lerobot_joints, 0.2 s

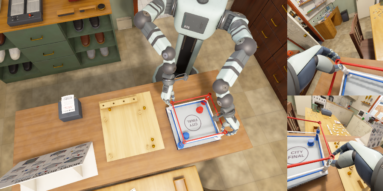R joints 113 11 68 82 49 10 3, 615 39 169, 8 44 -89, 98 -18 -1, 7, tips 13 26 105, 13 54 105, 6 37 57, -8 35 51. L joints 119 13 32 56 66 -9 35, 670 349 170, 33 -5 -94, -18 -98 0, 13, tips 13 -26 104, 20 -51 105, 5 -52 105, -8 -35 50. Torso joints 757. Base. Camera 1025 47 1137, -37 -16 -92, -37 93 -1
{"right_j1.pos": 113.1, "right_j2.pos": 11.2, "right_j3.pos": 68.4, "right_j4.pos": 82.1, "right_j5.pos": 48.7, "right_j6.pos": 10.4, "right_j7.pos": 2.9, "right_grip.pos": 8, "right_thumb_x.pos": 12.7, "right_thumb_y.pos": 26.1, "right_thumb_z.pos": 104.7, "right_index_x.pos": 12.6, "right_index_y.pos": 54.0, "right_index_z.pos": 105.4, "right_middle_x.pos": 5.9, "right_middle_y.pos": 37.0, "right_middle_z.pos": 56.7, "right_ring_x.pos": -8.4, "right_ring_y.pos": 34.8, "right_ring_z.pos": 50.7, "left_j1.pos": 118.6, "left_j2.pos": 13.4, "left_j3.pos": 31.7, "left_j4.pos": 56.4, "left_j5.pos": 65.8, "left_j6.pos": -8.8, "left_j7.pos": 35.4, "left_grip.pos": 16, "left_thumb_x.pos": 12.5, "left_thumb_y.pos": -25.7, "left_thumb_z.pos": 104.3, "left_index_x.pos": 20.2, "left_index_y.pos": -51.1, "left_index_z.pos": 105.3, "left_middle_x.pos": 5.3, "left_middle_y.pos": -51.8, "left_middle_z.pos": 105.4, "left_ring_x.pos": -7.9, "left_ring_y.pos": -34.6, "left_ring_z.pos": 50.0, "t1.pos": 757.3, "forward.pos": 0.0, "left.pos": 0.0, "turn_left.pos": 0.0}

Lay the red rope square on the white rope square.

{"right_j1.pos": 113.0, "right_j2.pos": 11.5, "right_j3.pos": 68.3, "right_j4.pos": 82.1, "right_j5.pos": 48.5, "right_j6.pos": 10.3, "right_j7.pos": 2.7, "right_grip.pos": 0, "right_thumb_x.pos": 13.3, "right_thumb_y.pos": 30.4, "right_thumb_z.pos": 103.6, "right_index_x.pos": 13.1, "right_index_y.pos": 49.1, "right_index_z.pos": 104.4, "right_middle_x.pos": 5.8, "right_middle_y.pos": 37.1, "right_middle_z.pos": 56.8, "right_ring_x.pos": -8.4, "right_ring_y.pos": 34.8, "right_ring_z.pos": 49.7, "left_j1.pos": 118.4, "left_j2.pos": 12.9, "left_j3.pos": 31.7, "left_j4.pos": 55.8, "left_j5.pos": 65.9, "left_j6.pos": -9.1, "left_j7.pos": 35.3, "left_grip.pos": 0, "left_thumb_x.pos": 12.7, "left_thumb_y.pos": -31.0, "left_thumb_z.pos": 103.1, "left_index_x.pos": 19.2, "left_index_y.pos": -47.5, "left_index_z.pos": 103.9, "left_middle_x.pos": 5.3, "left_middle_y.pos": -48.8, "left_middle_z.pos": 103.4, "left_ring_x.pos": -8.9, "left_ring_y.pos": -35.6, "left_ring_z.pos": 49.0, "t1.pos": 757.3, "forward.pos": -4.4, "left.pos": 6.4, "turn_left.pos": 0.0}
